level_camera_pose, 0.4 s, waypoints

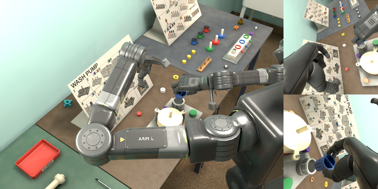R 183 937 909, -12 87 47, -98 -19 10, 35, tips 15 21 124, 24 71 125, 6 71 125, -10 43 56, -22 41 51. L 20 785 828, 0 100 0, -27 0 -96, 41, tips 15 -8 117, 15 -85 118, 6 -43 74, -10 -40 66, -21 -39 59. Base. Camera 1927, 0 72 69, 100 -1 0
R546734477488587547402481510035t500500500i500500500m500500500r500500500l500500500 L505696457500600500473500404041t500500500i500500500m500500500r500500500l500500500 B500500500

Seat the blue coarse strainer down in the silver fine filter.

R544735483497599510402495520020t501517496i499490498m500492497 Li500499500m500499499
